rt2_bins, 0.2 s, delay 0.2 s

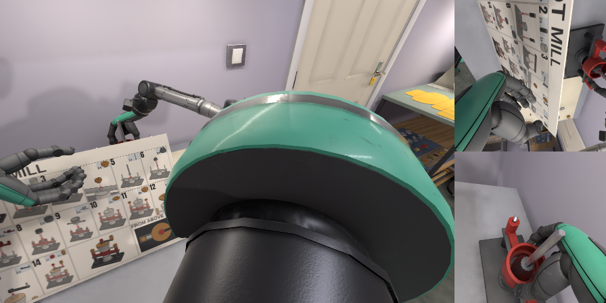R 526 -530 126, -3 23 -97, 99 11 0, 64, tips 15 6 124, 23 85 125, 6 85 125, -10 43 56, -22 42 51. L 420 -287 283, -27 -95 -17, 1 -18 98, 30, tips 15 -24 124, 21 -69 126, 4 -69 125, -12 -70 122, -28 -72 109. Base. Head -73 38. Camera 45 -84 565, 20 -76 -62, -96 -29 4

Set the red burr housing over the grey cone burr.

0 127 128 127 128 128 128 125 127 125 129 128 130 128 128 129 129 128 128 128 128 128 128 128 128 128 128 128 128 176 128 128 128 128 128 128 128 128 128 128 128 128 128 128 128 128 128 128 128 128
